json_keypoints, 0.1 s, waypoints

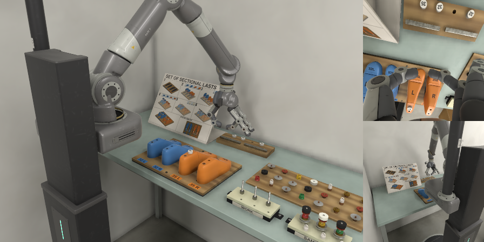R 567 -165 135, -1 0 -100, 18 -98 0, 22, tips 0 -24 157, 30 119 162, 0 21 160, -30 124 157. Base. Camera -545 -892 709, 69 61 -38, 66 -75 1
{"arm": {"points": [567.9, -164.9, 255.4, 563.3, -144.2, 135.4, 571.0, -185.3, 135.3], "thumb": [0.0, -24.1, 157.4], "index": [30.3, 119.2, 161.8], "middle": [0.0, 21.0, 159.7], "ring": [-30.3, 123.9, 157.3]}, "base": [0.0, 0.0, 0.000]}

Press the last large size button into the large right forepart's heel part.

{"arm": {"points": [623.1, -160.8, 255.2, 629.2, -141.3, 135.2, 617.7, -180.8, 135.2], "thumb": [0.0, -23.4, 157.6], "index": [30.3, 121.7, 159.3], "middle": [0.0, 19.7, 159.6], "ring": [-30.3, 124.2, 157.0]}}
